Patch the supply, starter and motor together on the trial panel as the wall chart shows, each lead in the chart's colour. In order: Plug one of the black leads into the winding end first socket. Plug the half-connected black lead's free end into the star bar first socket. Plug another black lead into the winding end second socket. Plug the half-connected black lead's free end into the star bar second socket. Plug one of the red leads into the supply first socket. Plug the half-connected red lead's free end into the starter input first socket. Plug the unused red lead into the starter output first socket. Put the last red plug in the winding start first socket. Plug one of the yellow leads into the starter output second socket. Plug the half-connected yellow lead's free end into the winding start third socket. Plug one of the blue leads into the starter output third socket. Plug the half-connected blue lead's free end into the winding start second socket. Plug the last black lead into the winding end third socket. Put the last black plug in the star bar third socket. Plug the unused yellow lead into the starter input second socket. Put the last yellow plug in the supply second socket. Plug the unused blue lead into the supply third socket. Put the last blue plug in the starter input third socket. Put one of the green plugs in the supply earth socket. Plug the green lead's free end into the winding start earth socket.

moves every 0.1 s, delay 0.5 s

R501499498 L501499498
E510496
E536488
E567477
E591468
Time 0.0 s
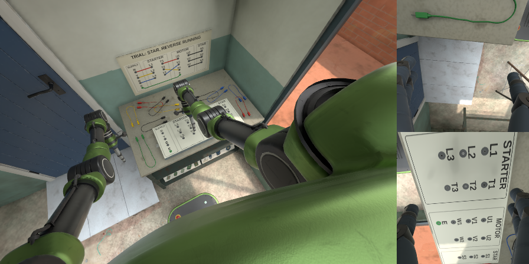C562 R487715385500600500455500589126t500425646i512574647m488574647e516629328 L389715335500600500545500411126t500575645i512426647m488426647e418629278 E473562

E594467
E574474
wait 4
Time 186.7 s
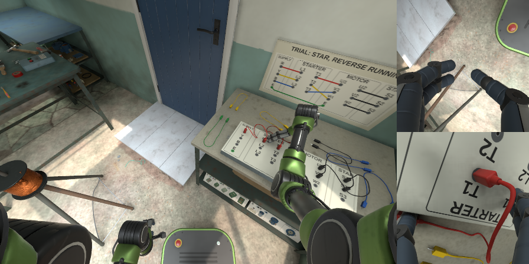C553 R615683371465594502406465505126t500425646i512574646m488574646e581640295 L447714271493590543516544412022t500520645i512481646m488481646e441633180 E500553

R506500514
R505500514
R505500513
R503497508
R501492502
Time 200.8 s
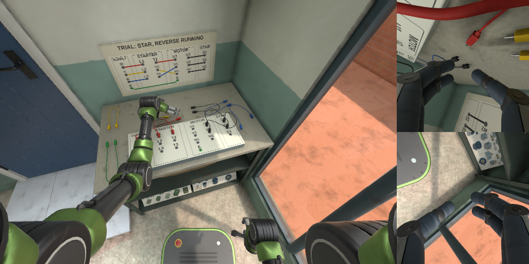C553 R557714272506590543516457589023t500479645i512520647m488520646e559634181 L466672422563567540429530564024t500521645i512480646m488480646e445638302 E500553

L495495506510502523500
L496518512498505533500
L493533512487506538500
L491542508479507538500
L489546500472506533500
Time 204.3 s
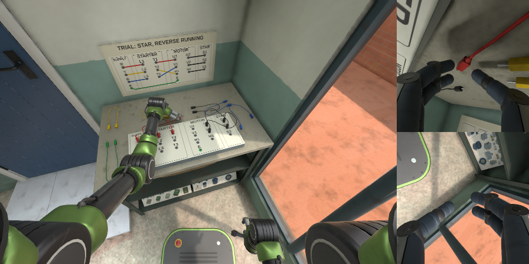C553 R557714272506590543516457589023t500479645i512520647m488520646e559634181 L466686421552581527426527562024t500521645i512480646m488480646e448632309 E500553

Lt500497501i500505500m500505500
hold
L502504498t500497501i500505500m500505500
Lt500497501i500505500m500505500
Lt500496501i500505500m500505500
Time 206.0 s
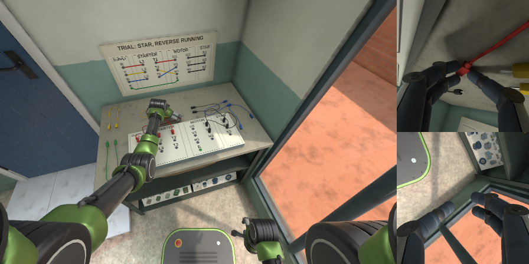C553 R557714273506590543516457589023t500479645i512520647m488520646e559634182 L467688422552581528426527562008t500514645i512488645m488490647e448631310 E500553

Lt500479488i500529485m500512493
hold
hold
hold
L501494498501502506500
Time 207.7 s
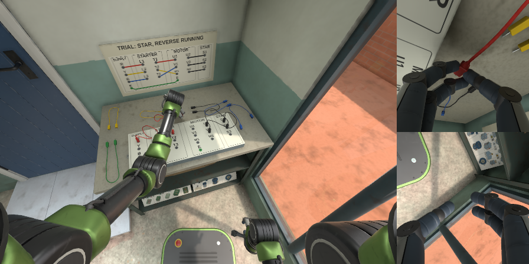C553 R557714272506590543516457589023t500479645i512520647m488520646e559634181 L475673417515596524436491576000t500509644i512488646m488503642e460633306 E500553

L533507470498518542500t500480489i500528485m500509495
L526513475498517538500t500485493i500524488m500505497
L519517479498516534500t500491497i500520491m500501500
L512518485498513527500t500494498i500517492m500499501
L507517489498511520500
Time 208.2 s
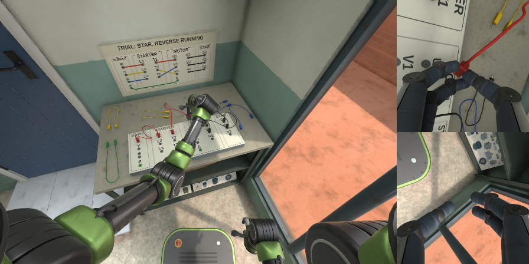C553 R557714273506590543516457589023t500479645i512520647m488520646e558634181 L489663404466591526469464588000t500508643i512487646m488504640e475635299 E500553

L504511494499507512500t500492497
hold
L500502498
hold
hold
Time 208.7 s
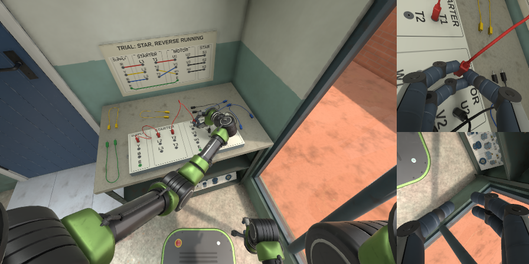C553 R557714273506590543516457589023t500479645i512520647m488520646e558634181 L499667395433566535509461592000t500509644i512488646m488503642e482637291 E500553

L499500499500500500500
hold
hold
hold
hold
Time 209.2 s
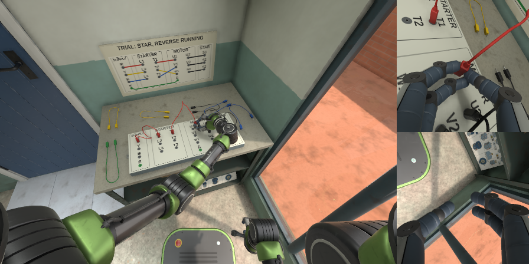C553 R557714273506590543516457589023t500479645i512520647m488520646e558634181 L500670394429559538519463591000t500510644i512488646m488503642e482638289 E500553

hold
L496501499
L493503499500500501500
L490505499499500501500
L489506499
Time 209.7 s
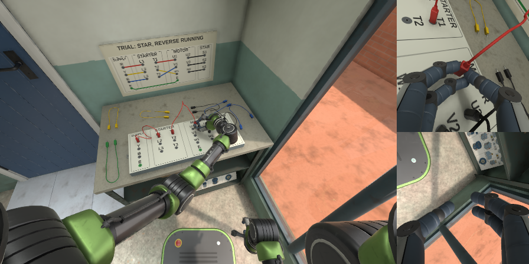C553 R557714273506590543516457589023t500479645i512520647m488520646e558634181 L500670394429559538519463591000t500510644i512488646m488503642e482638289 E500553

L491506499
L494506499
L497506499
L499507499
L499507499
L499507499
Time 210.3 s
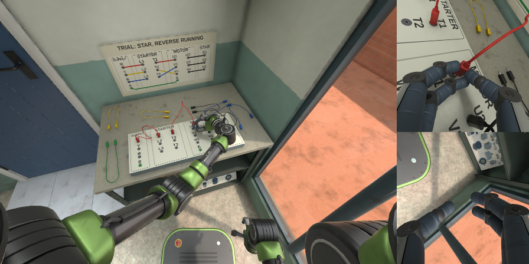C553 R557714273506590543516457589023t500479645i512520647m488520646e558634181 L497672394428558538519464591000t500510644i512488646m488503642e481639289 E500553

L499508499
L498510499t500489496i500518492m500502499
L496511500t500485493i500520490m500505497
L495511501t500482491i500522489m500507496
L495512501t500479489i500524488m500509495
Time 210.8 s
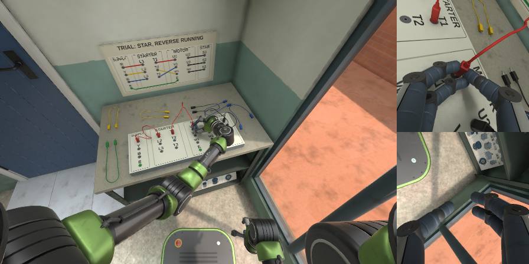C553 R557714273506590543516457589023t500479645i512520647m488520646e558634181 L496675394428558538519464591000t500510644i512488645m488503642e481639289 E500553

L495513500t500477487i500526486m500510494
L496513500t500474485i500528484m500512492
L496512500i500529484
Lt500475486m500511493
Lt500472482i500525489
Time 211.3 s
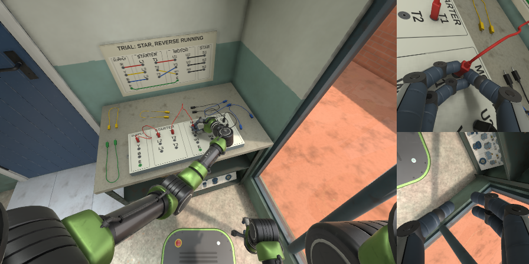C553 R557714273506590543516457589023t500479645i512520647m488520646e558634182 L496677395428558538519464591000t500510644i512489645m488505641e481639290 E500553

hold
hold
L498506499t500485493i500513495m500505497
L499502498t500501500i500501500m500501500
L500502498t500502500i500499500m500498500
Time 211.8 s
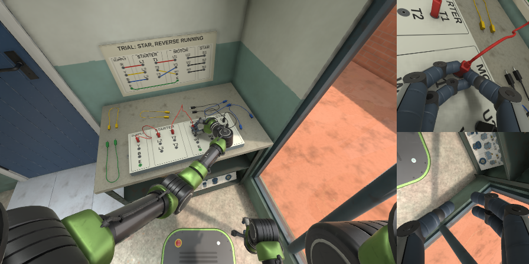C552 R557714273506590543516457589023t500479645i512520647m488520646e558634182 L496678395428558538519464591000t500509644i512489645m488506640e481639291 E500553

L499502498t500503500i500498500m500497500
Lt500503500i500497500m500496500
Lt500506501i500493500m500486503
L499497498t500506501i500492500m500477505
L500495499t500505501i500495500m500472506
L500494498t500503501i500500501m500472506
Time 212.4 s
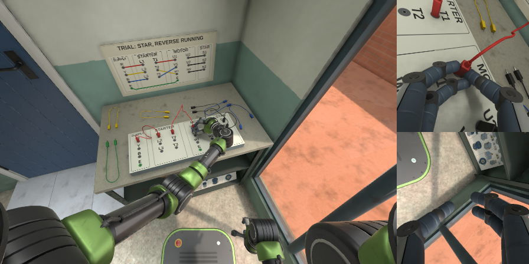C553 R557714273506590543516457589023t500479645i512520647m488520646e558634182 L496678395428558538519464591000t500511644i512487646m488506641e481639290 E500553

L502493498t500502501m500474505
L505490495m500477505
L509485493i500501500m500481504
L515477490t500501500
L521470487m500495501
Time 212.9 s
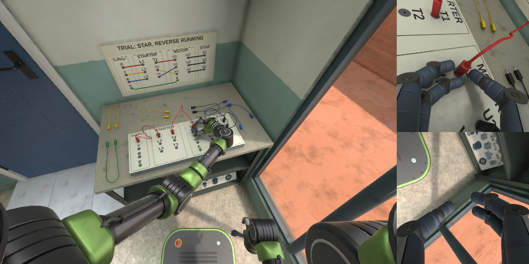C553 R557714273506590543516457589023t500479645i512520647m488520646e558634181 L496678394428558538519464591014t500518644i512480646m488493642e481639289 E500553

L526465485m500510499
L527462485499499499500t500499499m500503498
L520456489495496493500t500491497i500507498m500510497
L509449496491493485500t500501500i500499500m500507499
L490441507486489477500t500503501m500505500
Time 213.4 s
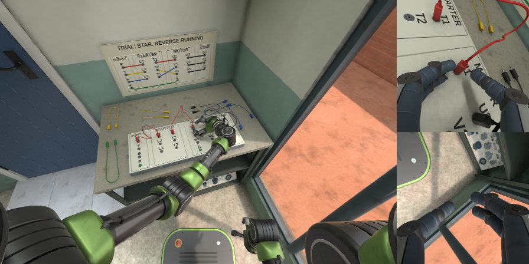C553 R557714273506590543516457589023t500479645i512520647m488520646e558634181 L499673393428558538519464591029t500520645i512481647m488466648e482639288 E500553

L472437518482488471500m500504501
L456438527480489468500m500504501
L446444531480491466500m500504500
L447455529481493466500
L454466524483495468500i500499500
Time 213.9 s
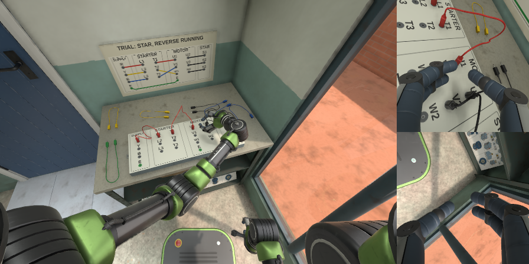C553 R557714273506590543516457589023t500479645i512520647m488520646e558634181 L508659388430563534515467593019t500515644i512484646m488474646e486636289 E500553

L467477516486497474500
L479485509489499479500
L489492504
hold
L498499500499500497500
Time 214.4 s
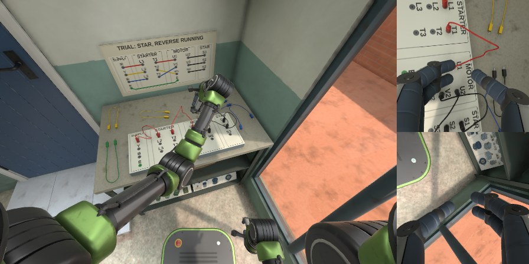C553 R557714273506590543516457589023t500479645i512520647m488520646e558634181 L494638397460591506492490599024t500521645i512481646m488479647e480625307 E500553

hold
hold
hold
hold
hold
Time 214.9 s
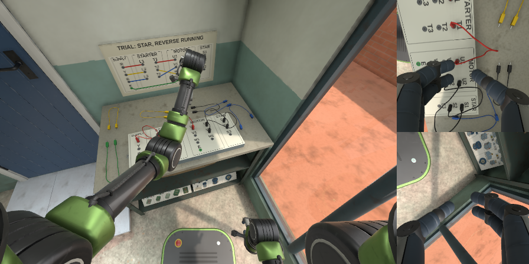C553 R557714272506590543516457589023t500479645i512520647m488520646e559634181 L486632401485599492489506599024t500521645i512480646m488480647e472618316 E500553

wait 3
B501504500
B505516499
L498500499 B510531498
B514544497
B516551497
B516551496
B513542497
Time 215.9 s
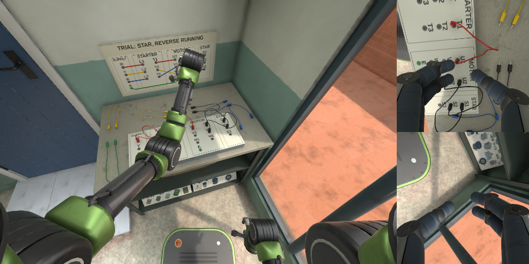C553 R556714273506590543516457589023t500479645i512520647m488520646e558634181 L486632401486599492489507599024t500521645i512480646m488480647e471618317 E500553

B508527498
hold
hold
hold
hold
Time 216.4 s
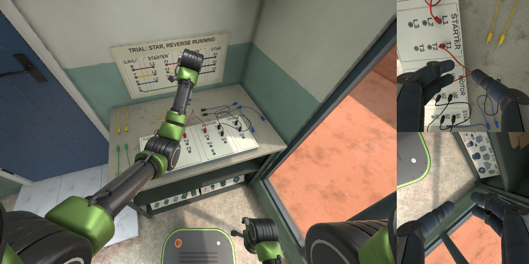C553 R557714272506590543516457589023t500479645i512520647m488520646e560634181 L486633401486599492489507599024t500521645i512480646m488480647e472618316 E500553

hold
hold
hold
hold
hold
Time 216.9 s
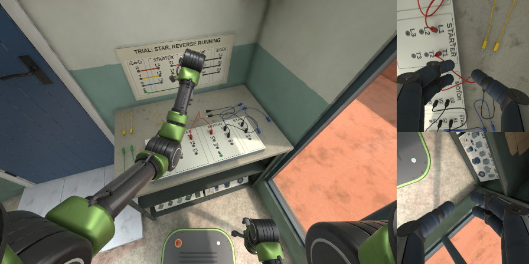C553 R556715272506590543516457589023t500479645i512520647m488520646e557634181 L486632401486599492489506599024t500521645i512480646m488480647e471618317 E500553

hold
hold
hold
L496502502499499494500
L492507505497497487500
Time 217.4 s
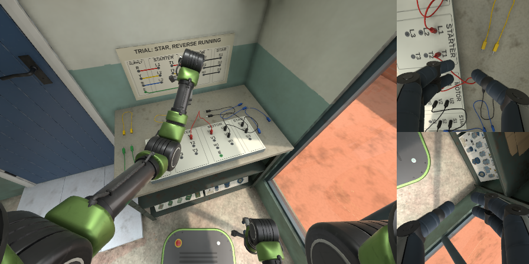C553 R557714272506590543516457589023t500479645i512520647m488520646e559634181 L486633401486599492489507599024t500521645i512480646m488480647e472618317 E500553

L481520511496494478500
L470533518495492472500
L461548524495490469500
L456559527496489468500
L455567527498488467500
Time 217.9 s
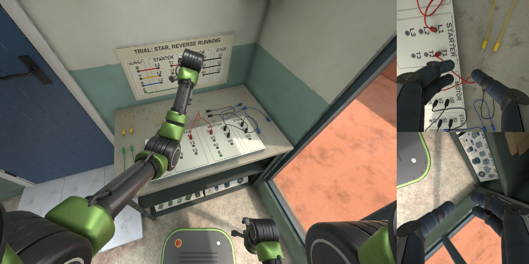C553 R557714272506590543516457589023t500479645i512520647m488520646e558634181 L486633401488599491489507599024t500521645i512480646m488480647e471618317 E500553

L457571525500487467500
L465569520501486468500
L474564516501485470500
L485554510501486474500
L493542506501488479500
